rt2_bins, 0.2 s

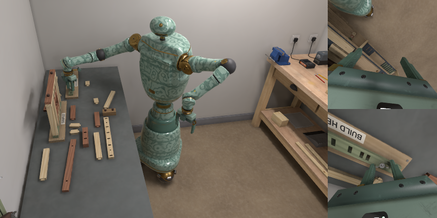R 524 -481 889, 1 0 -100, -9 100 0, 42. L 310 423 928, 0 0 -100, 1 100 0, 110. Base. Camera 1424 1105 2021, -64 -49 -60, -65 76 7

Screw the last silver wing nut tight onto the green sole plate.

0 127 128 128 129 129 199 250 128 128 128 128 128 128 0 128 128 128
